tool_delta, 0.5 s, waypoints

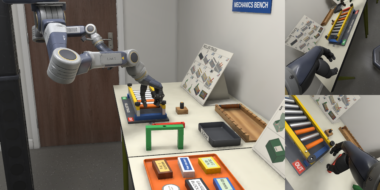R 30 415 1306, -1 100 -1, 86 1 50, 38, tips 15 20 124, 24 73 125, 6 73 125, -10 40 66, -22 40 59. L -218 358 1844, -1 100 -1, -86 0 52, 30, tips 15 -25 124, 24 -69 125, 7 -69 125, -10 -40 66, -22 -39 59. Base. Camera 511, 0 28 96, 100 2 0

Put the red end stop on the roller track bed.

R460519522499500433501t500500500i500500500m500500500r500500500l500500500 L500500500500500500501t500501500i500499500m500501501l500500500 B500500500
